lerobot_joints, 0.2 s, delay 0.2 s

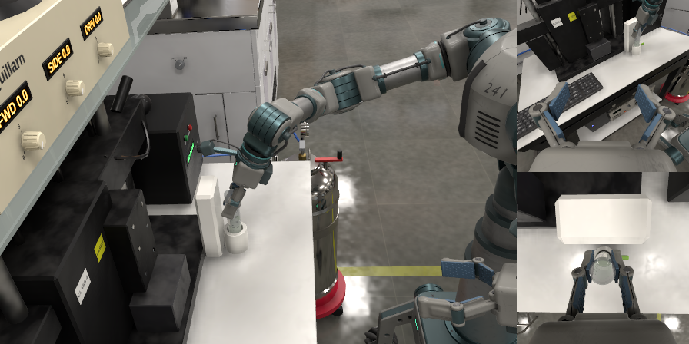R joints 79 1 -67 75 -138 93 60, 622 67 119, 44 2 -90, 5 -100 0, 26. L joints -37 32 81 141 112 -64 138, 290 423 267, 87 -40 -29, -47 -85 -23, 96. Torso joints 256. Base. Camera 449 912 805, 10 -81 -57, -99 -7 -7
{"right_j1.pos": 79.0, "right_j2.pos": 1.4, "right_j3.pos": -66.8, "right_j4.pos": 75.4, "right_j5.pos": -137.6, "right_j6.pos": 93.4, "right_j7.pos": 60.1, "right_grip.pos": 27, "left_j1.pos": -37.5, "left_j2.pos": 32.0, "left_j3.pos": 81.2, "left_j4.pos": 140.9, "left_j5.pos": 112.4, "left_j6.pos": -64.4, "left_j7.pos": 137.9, "left_grip.pos": 100, "t1.pos": 256.0, "forward.pos": 0.0, "left.pos": 0.0, "turn_left.pos": 0.0}

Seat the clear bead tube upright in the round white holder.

{"right_j1.pos": 76.6, "right_j2.pos": 1.7, "right_j3.pos": -68.5, "right_j4.pos": 74.7, "right_j5.pos": -139.2, "right_j6.pos": 90.6, "right_j7.pos": 60.6, "right_grip.pos": 18, "left_j1.pos": -37.4, "left_j2.pos": 32.0, "left_j3.pos": 81.2, "left_j4.pos": 140.9, "left_j5.pos": 112.4, "left_j6.pos": -64.4, "left_j7.pos": 137.8, "left_grip.pos": 100, "t1.pos": 256.0, "forward.pos": 0.0, "left.pos": 0.0, "turn_left.pos": 0.0}
